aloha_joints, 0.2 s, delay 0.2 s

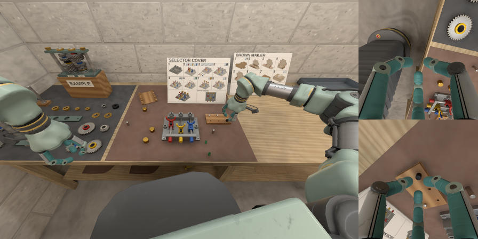R joints 89 63 -97 97 -127 90 86, 526 -410 886, 18 -5 -98, -22 97 -9, 23, tips 0 -20 146, 17 10 147, -17 10 147. L joints 104 64 -95 127 -117 113 55, 380 299 991, 0 0 -100, 87 50 0, 23, tips 0 20 147, 17 -10 146, -17 -10 146. Torso joints 343. Base. Head -12 46. Camera 104 -18 1378, 67 -15 -72, -21 -98 0
[1.822, 1.120, -1.657, 2.210, -2.047, 1.971, 0.968, 0.17, 0.000, 0.020, 0.147, 0.017, -0.010, 0.146, -0.017, -0.010, 0.146, 1.545, 1.093, -1.686, 1.687, -2.214, 1.566, 1.509, 0.16, 0.000, -0.020, 0.146, 0.017, 0.010, 0.147, -0.017, 0.010, 0.147, 0.343, 0.000, 0.000, 0.000, -0.215, 0.806]

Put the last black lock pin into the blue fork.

[1.822, 1.120, -1.657, 2.210, -2.047, 1.971, 0.968, 0.17, 0.000, 0.020, 0.147, 0.017, -0.010, 0.147, -0.018, -0.010, 0.146, 1.511, 1.083, -1.685, 1.668, -2.218, 1.531, 1.521, 0.17, 0.000, -0.020, 0.147, 0.017, 0.010, 0.147, -0.017, 0.009, 0.147, 0.343, 0.000, 0.000, 0.000, -0.215, 0.806]
